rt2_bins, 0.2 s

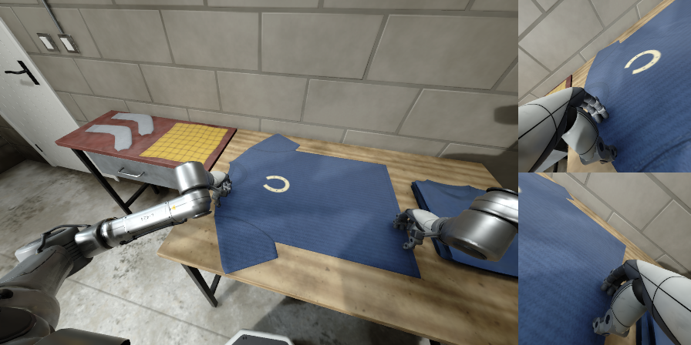R 489 -400 23, 0 0 -100, 99 -13 0, 51, tips 13 17 134, 25 85 135, 6 84 135, -11 86 131. L 568 202 24, 0 0 -100, -99 13 0, 52, tips 13 -17 134, 25 -85 135, 6 -85 135, -11 -86 131. Base. Head 7 44. Camera 136 9 585, 72 9 -69, 13 -99 0

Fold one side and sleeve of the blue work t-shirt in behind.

0 128 128 128 128 128 128 129 128 128 128 128 128 128 128 128 128 128 128 128 128 127 127 128 128 128 128 128 128 128 128 128 128 128 128 128 128 128 128 128 128 128 128 128
